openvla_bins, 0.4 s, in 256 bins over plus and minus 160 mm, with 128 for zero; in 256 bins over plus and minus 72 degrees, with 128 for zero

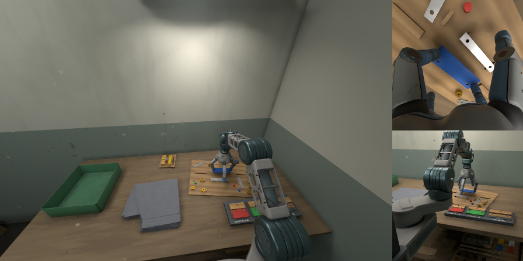R 182 271 922, 0 86 52, -100 -2 3, 98, tips 0 -59 157, 103 0 154, 0 58 157, -99 0 155. Base. Camera 772, 0 -85 -52

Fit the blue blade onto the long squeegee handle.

133 121 119 128 128 128 132 128 128 128 125 128 130 128 128 128 129 128 129 128 128 128
